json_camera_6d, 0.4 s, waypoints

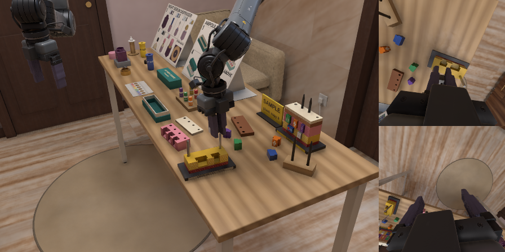R -419 -137 993, 5 86 51, -84 -24 48, 94. L 85 16 978, 12 88 46, -87 32 -37, 17. Base. Camera 1481, -5 -86 -51
{"right": {"position": [-0.419, -0.137, 0.993], "rotation": [-0.533, 0.455, -0.713, -0.845, -0.238, 0.479], "gripper": 0.094}, "left": {"position": [0.085, 0.016, 0.978], "rotation": [0.470, 0.359, -0.807, -0.874, 0.315, -0.369], "gripper": 0.017}, "base": [0.000, 0.000, 0.000]}

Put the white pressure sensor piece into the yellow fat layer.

{"right": {"position": [-0.420, -0.137, 0.994], "rotation": [-0.533, 0.456, -0.713, -0.845, -0.239, 0.479], "gripper": 0.094}, "left": {"position": [0.088, 0.072, 0.989], "rotation": [0.311, 0.344, -0.886, -0.935, 0.278, -0.220], "gripper": 0.008}, "base": [0.000, 0.000, 0.000]}
